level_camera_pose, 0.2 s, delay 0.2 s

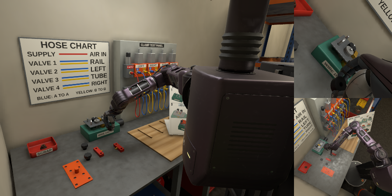R -176 414 783, 6 100 6, -73 0 69, 25, tips 13 19 104, 20 57 105, 5 57 105, -8 34 51, -18 33 46. Base. Camera 497, 1 30 95, 100 -4 0
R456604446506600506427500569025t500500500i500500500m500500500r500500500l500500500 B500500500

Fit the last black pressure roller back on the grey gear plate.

R447591460503600508403501526010t501512497i499496499m500496499r500501497l500501498
